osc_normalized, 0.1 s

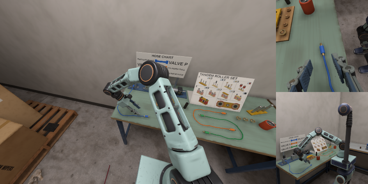R 411 262 93, 10 -65 -76, -99 -14 0, 49. Base. Head 14 45. Camera -1 155 716, 69 17 -70, 25 -97 0

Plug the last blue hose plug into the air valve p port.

[-0.001, -0.023, -0.025, 0.000, -0.001, 0.013, 0.39, 0.000, 0.000, 0.000, 0.000, 0.000]
